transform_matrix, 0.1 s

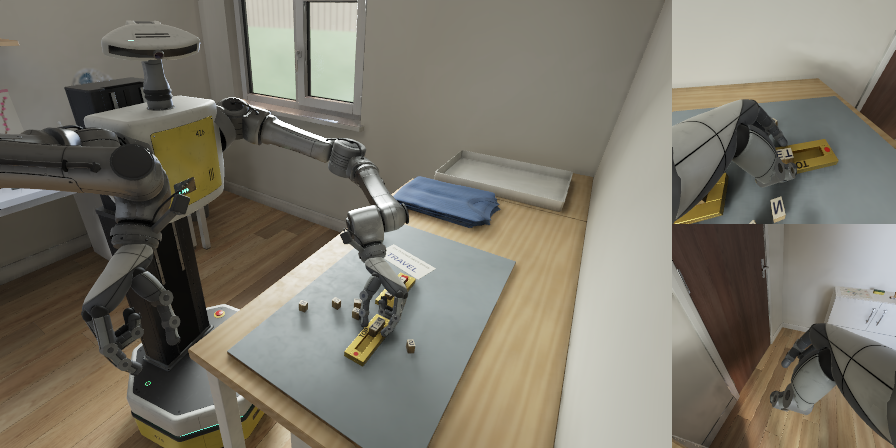R 501 -490 221, 52 -8 -85, -14 -99 0, 26, tips 14 21 134, 17 80 135, 7 47 80, -11 44 71. L 718 -140 39, -8 -58 -81, -99 13 0, 17, tips 15 -27 134, 16 -74 135, 7 -47 79, -11 -43 71. Base. Camera 863 -708 622, -34 80 -50, 91 41 2
right matrix: 0.840 -0.142 0.524 0.501 -0.119 -0.990 -0.077 -0.490 0.530 0.002 -0.848 0.221; gripper: 0.026; thumb: 0.014 0.021 0.134; index: 0.017 0.080 0.135; middle: 0.007 0.047 0.080; ring: -0.011 0.044 0.071
left matrix: -0.104 -0.991 -0.078 0.718 -0.808 0.130 -0.575 -0.140 0.580 0.004 -0.814 0.039; gripper: 0.017; thumb: 0.015 -0.027 0.134; index: 0.016 -0.074 0.135; middle: 0.007 -0.047 0.079; ring: -0.011 -0.043 0.071
base: 0.000 0.000 0.000

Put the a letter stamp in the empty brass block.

right matrix: 0.842 -0.115 0.528 0.504 -0.095 -0.993 -0.064 -0.465 0.532 0.003 -0.847 0.215; thumb: 0.014 0.022 0.134
left matrix: -0.105 -0.991 -0.078 0.718 -0.807 0.130 -0.576 -0.137 0.581 0.003 -0.814 0.060; gripper: 0.026; thumb: 0.014 -0.022 0.134; index: 0.016 -0.080 0.136
